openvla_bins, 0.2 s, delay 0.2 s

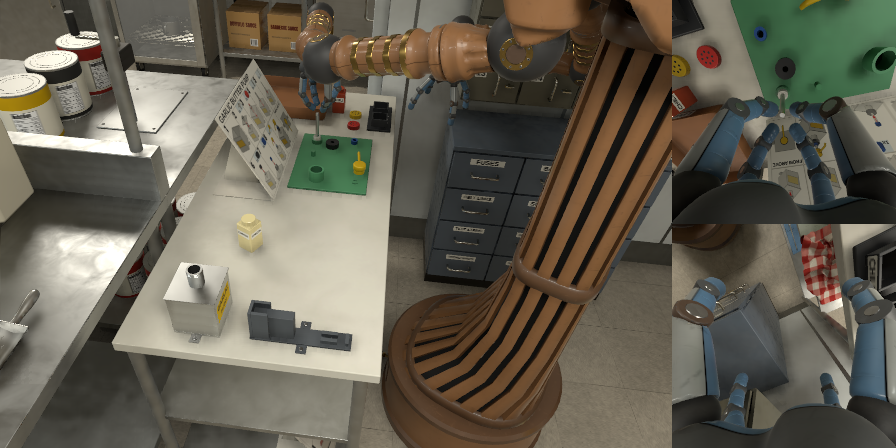R 380 -439 1801, -12 72 68, -24 -69 68, 195, tips 0 -110 179, 109 0 179, 0 109 179, -109 0 179. L -54 -401 1638, -3 76 65, 43 60 -68, 29, tips 0 25 179, 25 0 179, 0 -24 179, -25 0 179. Base. Camera 926, 4 -76 -65

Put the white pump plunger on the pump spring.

128 128 128 128 128 128 255 128 128 128 128 128 128 128 128 128 128 128 128 125 140 140 128 128 128 39 128 128 128 128 128 128 128 128 128 128 128 128 128 128 128
